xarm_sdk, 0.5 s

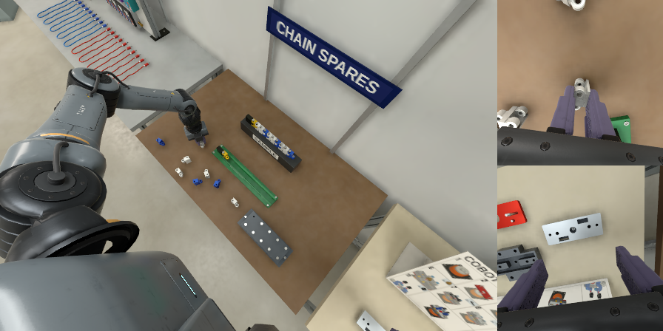R 340 -486 187, 0 0 -100, 0 100 0, 94. L 350 546 39, 0 0 -100, 93 -37 0, 18. Base. Head 47 69. Camera 198 41 921, 25 27 -93, 73 -68 0
right.set_servo_cartesian([339.9, -486.1, 186.6, 180.0, 0.0, 180.0])
right.set_gripper_position(850)
left.set_servo_cartesian([350.3, 546.4, 38.9, -179.9, 0.2, 68.4])
left.set_gripper_position(167)
base.move(0.0, 0.0, 0.0)
head.move(46.9, 68.7)

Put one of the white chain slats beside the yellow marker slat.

right.set_servo_cartesian([339.9, -486.0, 186.4, 180.0, 0.0, 180.0])
left.set_servo_cartesian([361.9, 492.3, 95.2, -180.1, 0.0, 75.0])
left.set_gripper_position(0)
base.move(0.0, -0.1, 0.0)
